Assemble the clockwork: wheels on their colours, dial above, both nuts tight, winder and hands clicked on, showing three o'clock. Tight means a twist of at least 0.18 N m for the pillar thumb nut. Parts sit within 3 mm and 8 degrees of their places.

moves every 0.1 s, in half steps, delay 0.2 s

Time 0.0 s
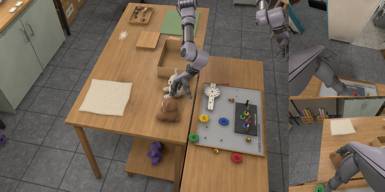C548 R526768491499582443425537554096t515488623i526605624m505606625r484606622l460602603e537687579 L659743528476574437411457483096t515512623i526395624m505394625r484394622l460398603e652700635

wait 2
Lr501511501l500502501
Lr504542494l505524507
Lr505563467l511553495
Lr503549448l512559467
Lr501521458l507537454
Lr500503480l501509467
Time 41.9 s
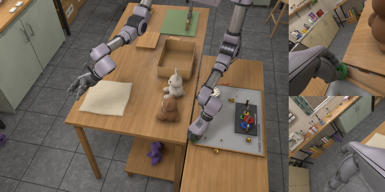C548 R397738468447549431444540572096t515488623i526605624m505606625r484606622l460602603e471704557 L543816459500600500579500561010t515466624i522439625m505441624r488459559l473462554e592737541

L500472500t502485495i499509497
L509454505502504501500m500507497r500499499l500499499
L525440511502512501500r500499499l500499499
L550438519500522500500t502484495i499510497r500499499
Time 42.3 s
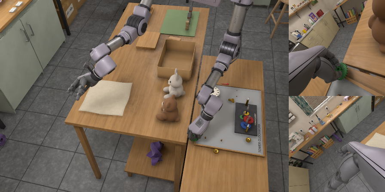C548 R397738468447549431444540572096t515488623i526605624m505606625r484606622l460602603e471704557 L543813459500600500579500561010t515465624i522439625m505441625r488458557l472461552e592737542

L572444530501530498500t502483494m500508497
L586454538503534500500
L589464540502538501500
L589472540502538501500
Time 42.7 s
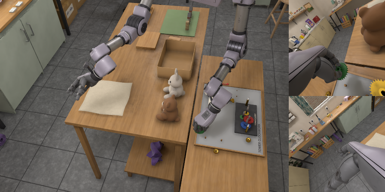C548 R397738468447549431444540572096t515488623i526605624m505606625r484606622l460602603e471704557 L553801464500600500587500549010t515465624i522439625m505442625r488457556l472460551e605738547

L589478538503538500500
L591482539503540500500
L589486538502538501500
L589490538502538501500
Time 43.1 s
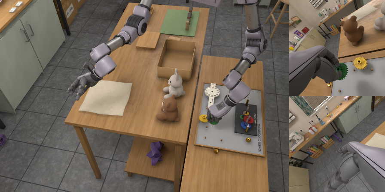C548 R397738468447549431444540572096t515488623i526605624m505606625r484606622l460602603e471704557 L574793474500600500598499519010t515465624i522439625m505442625r488457556l472460551e637730546

L589494538502538501500
L592496540503538500500
L597498541503538500500
L594504539502534501500
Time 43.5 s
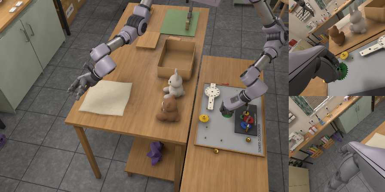C548 R397738468447549431444540572096t515488623i526605624m505606625r484606622l460602603e471704557 L593791482500600501600500491010t515465624i522439625m505442625r488457556l472460551e658715542

L585510536502528501500
L565516529503522500500
L544522520503516500500
L523524510
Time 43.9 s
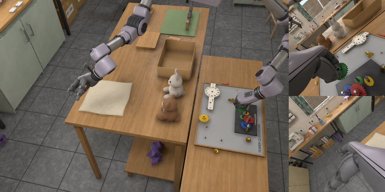C548 R397738468447549431444540572096t515488623i526605624m505606625r484606622l460602603e471704557 L610792490500600501595500470010t515465624i522439625m505442625r488457556l472460551e668702538

L509522505500504500500
L502514501
hold
hold
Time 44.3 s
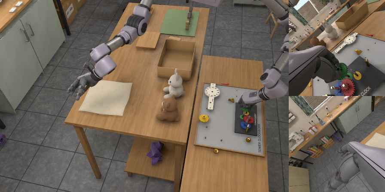C548 R397738468447549431444540572096t515488623i526605624m505606625r484606622l460602603e471704557 L616797493500600502592501462010t515465624i522439625m505442625r488457556l472460551e667704539

L500500500
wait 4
L500502500
L500506497503500500500
L500510497
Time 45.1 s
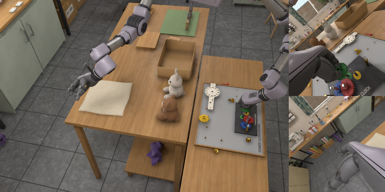C548 R397738468447549431444540572096t515488623i526605624m505606625r484606622l460602603e471704557 L616798493500600502592501462010t515465624i522439625m505442625r488457556l472460551e667704539

L500510497
L500512500
hold
L499504502
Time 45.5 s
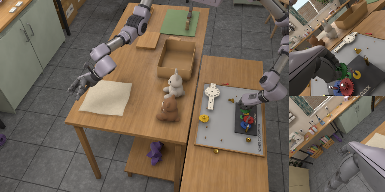C548 R397738468447549431444540572096t515488623i526605624m505606625r484606622l460602603e471704557 L616800493500600503592501462010t515465624i522439625m505442625r488457556l472460551e665706539

hold
hold
hold
L501518498i499511496m500507496
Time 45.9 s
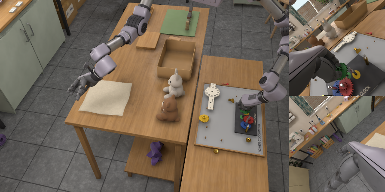C548 R397738468447549431444540572096t515488623i526605624m505606625r484606622l460602603e471704557 L616801493500600503592501462010t515465624i522439625m505442625r488457556l472460551e664708540

L501536498
L500542500
L500538500
L500530500
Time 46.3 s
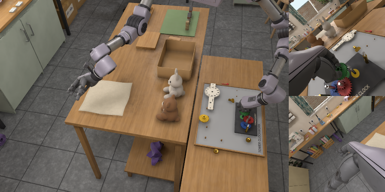C548 R397738468447549431444540572096t515488623i526605624m505606625r484606622l460602603e471704557 L616807493500600503592502462010t515465624i522439625m505442624r488457556l472460551e660713541

L499520502
hold
L500502500
hold
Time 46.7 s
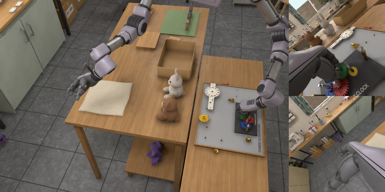C548 R397738468447549431444540572096t515488623i526605624m505606625r484606622l460602603e471704557 L616811493500600503592501462010t515465624i522439625m505442624r488457556l472460551e656717542

hold
Lt501492497i500506498m500503498
Lt500501500i500501500m500501500
Li500499500m500499500
hold
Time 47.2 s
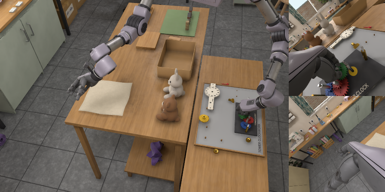C548 R397738468447549431444540572096t515488623i526605624m505606625r484606622l460602603e471704557 L616811493500600503592501462011t515466624i522440625m505442624r488457556l472460551e656717542

Lt500499500i500499500m500499500
Lt500501500i500499500m500499500
Lt500502500i500497500m500497500
Lt500503500i500497500m500497500
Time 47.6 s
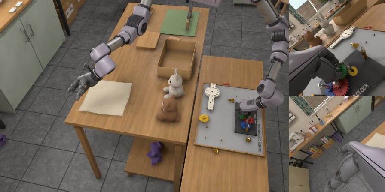C548 R397738468447549431444540572096t515488623i526605624m505606625r484606622l460602603e471704557 L616811493500600503592501462014t515468624i522438625m505440625r488457556l472460551e656717542

Lt500502500i500498500m500498500
hold
hold
Lt500499500
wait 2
L501482498
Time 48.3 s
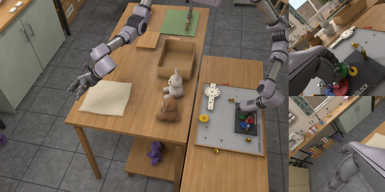C548 R397738468447549431444540572096t515488623i526605624m505606625r484606622l460602603e471704557 L616811493500600503592501462019t515470624i522435625m505437625r488457556l472460551e656717542

L498460499499498502500
L483444496490500505500t500501500m500499500r500502504l500501503
L456440493482500511500r500503506l501502505
L423448489474500517500m500499501r500502508l501502506
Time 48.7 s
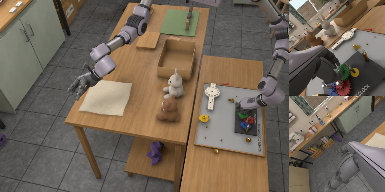C548 R397738468447549431444540572096t515488623i526605624m505606625r484606622l460602603e471704557 L614804492499600500593501462019t515470624i522435625m505437625r488458556l472460551e662711542

L398460483465500522500t500501500m500499501l500501505
L385474480461500524500r500500504
L382484477463498524500l500500502
L380490473470498519500
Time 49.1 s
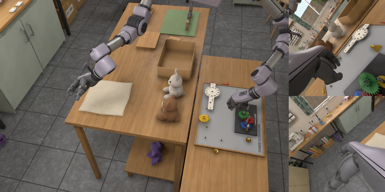C548 R397738468447549431444540572096t515488623i526605624m505606625r484606622l460602603e471704557 L594795488485596476592505461021t515471624i522435625m505436625r489460564l473462558e661712547

L380496473478500513500r500500501
L383500473489500506500
L392502475
L409504477
